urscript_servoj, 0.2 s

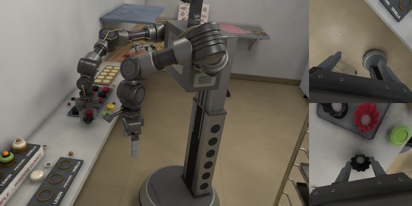R joints 89 -6 -114 59 -68 12 58, 585 -13 892, 0 0 -100, -99 -17 0, 55. L joints -45 132 28 109 -58 19 140, 474 442 1045, 0 0 -100, 0 -100 0, 110. Torso joints 785. Base. Camera 673 1217 1644, -30 -83 -47, -95 31 6
servoj([1.5589, -0.1130, -1.9963, 1.0247, -1.1947, 0.2017, 1.0077]) # right
rq_move(127) # right
servoj([-0.7934, 2.2989, 0.4964, 1.9010, -1.0047, 0.3253, 2.4516]) # left
rq_move(0) # left
set_torso([0.785])
set_base([0.000, 0.000, 0.0000])

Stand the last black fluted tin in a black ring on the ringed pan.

servoj([1.6210, 0.0013, -1.9367, 1.2074, -1.2419, 0.1747, 1.0539]) # right
rq_move(150) # right
servoj([-0.7931, 2.3015, 0.4981, 1.9032, -1.0054, 0.3250, 2.4558]) # left
set_base([0.000, 0.000, 0.0001])
